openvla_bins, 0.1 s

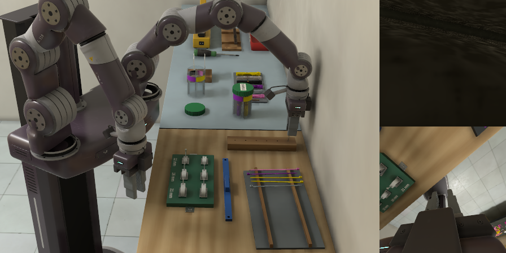R -136 159 1354, 1 87 49, -54 42 -73, 24. L 324 10 1713, -2 85 52, -4 52 -85, 20. Base. Camera 920, 0 -87 -49

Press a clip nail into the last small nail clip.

128 128 128 128 128 128 66 129 132 131 128 128 128 54 128 128 128
